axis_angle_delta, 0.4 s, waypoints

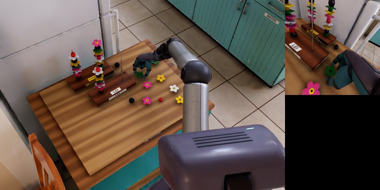R 666 -215 36, -10 37 -93, 94 34 3, 24, tips 15 19 124, 15 72 125, 6 44 72, -10 40 64, -21 39 57. Base. Camera -91 335 1141, 47 -35 -81, -58 -82 2

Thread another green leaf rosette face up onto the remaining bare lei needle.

position: -0.4 2.1 6.7; gripper: 0.9; thumb: 0.0 0.8 -0.1; index: 0.0 -0.6 -0.1; middle: 0.0 0.0 -0.5; ring: 0.0 0.0 -0.4; little: 0.0 0.1 -0.3
